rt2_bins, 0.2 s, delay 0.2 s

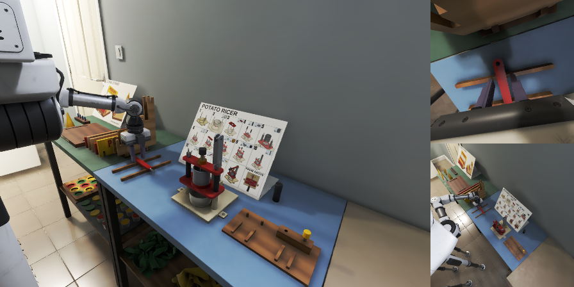R 659 167 38, 0 0 -100, 95 -30 0, 34. Base. Camera 66 -458 456, 85 37 -38, 42 -91 6

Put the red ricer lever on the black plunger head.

0 128 128 128 128 128 128 174 128 128 128
